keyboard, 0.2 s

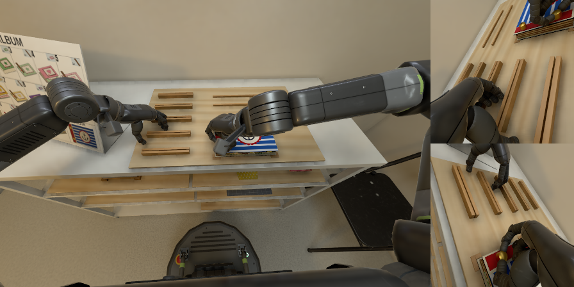R 19 378 260, 0 100 0, -66 0 75, 4, tips 16 34 105, 22 61 107, 6 45 63, -10 43 56, -22 42 51. L -208 389 311, 0 100 1, -67 1 -74, 69, tips 15 -5 124, 21 -89 125, 5 -89 125, -13 -89 122, -27 -92 108. Base. Head -3 47. Camera 1272, 1 82 57, 100 -1 0

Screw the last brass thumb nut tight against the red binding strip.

R> d1 r1 e20 x4 L> x1
